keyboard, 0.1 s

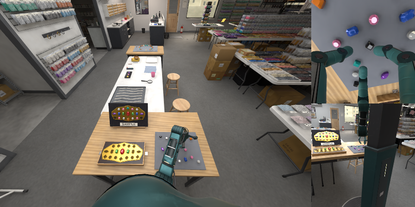R 179 770 354, -1 100 0, -74 -1 -67, 45, tips 0 -31 152, 27 16 152, -27 15 152. Base. Head -19 45. Camera 833, 0 71 71, 100 0 0

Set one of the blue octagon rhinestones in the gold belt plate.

> d9 f7 w2 e1 x1
